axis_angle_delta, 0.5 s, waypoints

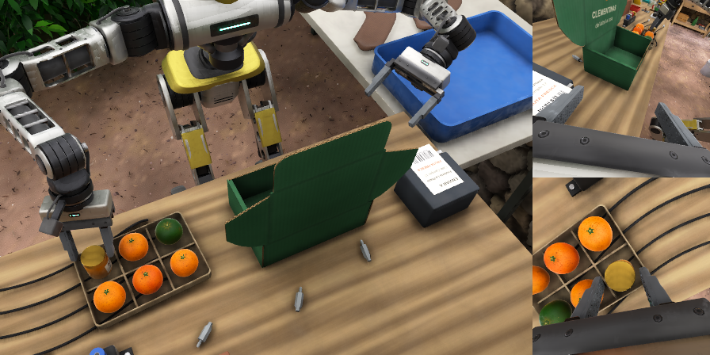R 495 -431 924, 30 -8 -95, -25 -97 0, 55. L 431 237 996, 29 -85 -45, -94 -33 1, 110. Camera 1004 -308 1724, -55 24 -80, 39 92 2

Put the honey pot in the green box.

right position: 0.7 -0.2 -2.6; rotation: 0.12 -0.40 0.91 0.7; gripper: 5.2
left position: 0.0 0.0 0.0
